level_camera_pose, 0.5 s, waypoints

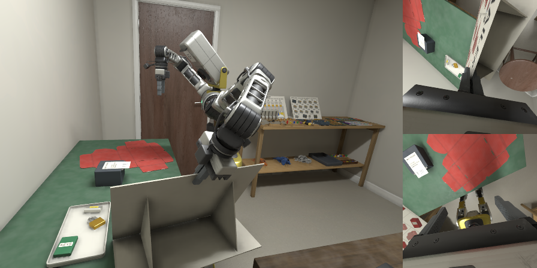R -214 125 1216, 0 100 0, -3 0 100, 110. L 4 271 516, -42 84 34, 36 50 -79, 3. Base. Camera 517, 2 28 96, 100 -6 0
R446531554500600500497500600110 L501568379458584534536550421003 B500500500

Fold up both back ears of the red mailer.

L501567379458584534536550421040
